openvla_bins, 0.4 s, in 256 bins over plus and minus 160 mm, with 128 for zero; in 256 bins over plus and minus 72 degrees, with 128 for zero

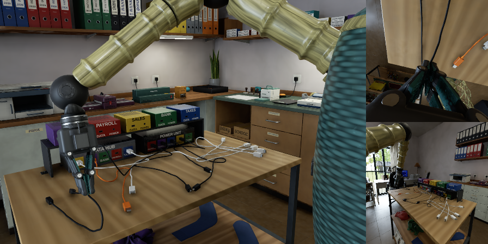R -236 157 675, 17 99 1, 83 -15 53, 3. Base. Camera 398, -2 -97 -23

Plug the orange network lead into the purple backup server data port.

142 167 121 128 124 127 0 128 128 128
